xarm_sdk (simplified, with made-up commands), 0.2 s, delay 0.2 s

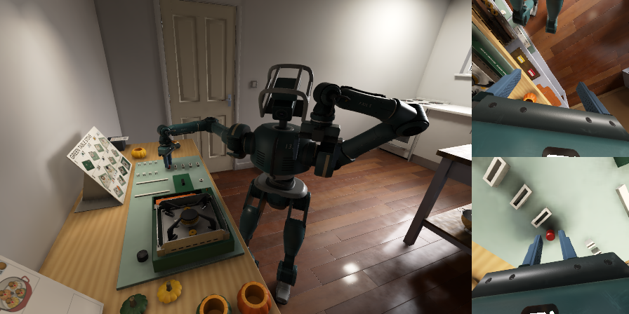R 123 -635 40, -1 1 -100, 97 25 0, 33. L 309 171 327, 0 0 -100, 0 100 0, 110. Base. Camera 991 194 618, -83 -37 -42, -42 91 2
right.set_servo_cartesian([123.4, -634.7, 39.9, -179.9, -0.8, 104.5])
right.set_gripper_position(251)
left.set_servo_cartesian([308.7, 170.7, 326.7, -179.9, 0.0, -179.9])
left.set_gripper_position(850)
base.move(0.0, 0.0, 0.0)

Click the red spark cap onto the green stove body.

right.set_servo_cartesian([123.3, -635.1, 28.6, -179.9, -0.7, 104.5])
left.set_servo_cartesian([308.6, 170.8, 326.8, -179.9, 0.0, -179.9])
